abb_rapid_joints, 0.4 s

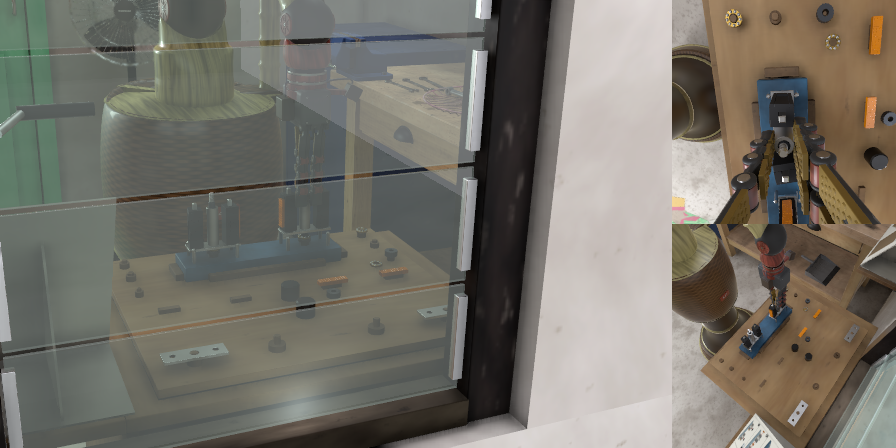R joints -5 4 39 105 0 31 99, 482 41 134, 0 0 -100, 100 -7 0, 18. Torso joints 257. Base. Camera 1772 -566 596, -83 43 -34, 45 89 2
MoveAbsJ [-5.1,4.4,39.1,105.3,0.0,31.3,99.0], vmax, fine, tool0;
g_MoveTo 18.0;
Set_torso [257.3];
Set_base [0.0,0.0,0.0];

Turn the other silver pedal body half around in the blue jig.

MoveAbsJ [-5.0,5.3,39.6,104.8,-0.1,30.4,99.1], vmax, fine, tool0;
g_MoveTo 31.2;
Set_base [0.0,-0.1,0.0];
